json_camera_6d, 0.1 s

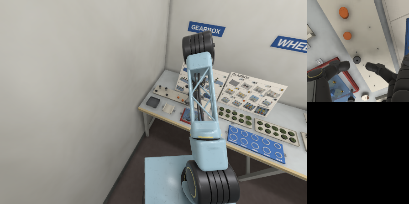R 357 1 1150, 3 62 79, 83 -46 33, 40, tips 0 -33 158, 30 125 157, 0 30 160, -30 124 157. Base. Camera 931, 0 -63 -78
{"arm": {"position": [0.357, 0.001, 1.150], "rotation": [-0.564, -0.640, 0.521, 0.825, -0.458, 0.331], "gripper": 0.040, "thumb": [0.000, -0.033, 0.158], "index": [0.030, 0.125, 0.157], "middle": [0.000, 0.030, 0.160], "ring": [-0.030, 0.124, 0.157]}, "base": [0.000, 0.000, 0.000]}

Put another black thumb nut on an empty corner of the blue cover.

{"arm": {"position": [0.357, 0.003, 1.152], "rotation": [-0.563, -0.642, 0.521, 0.826, -0.457, 0.330], "gripper": 0.039, "thumb": [0.000, -0.032, 0.158], "index": [0.030, 0.125, 0.157], "middle": [0.000, 0.029, 0.160], "ring": [-0.030, 0.124, 0.158]}, "base": [0.000, 0.000, 0.000]}
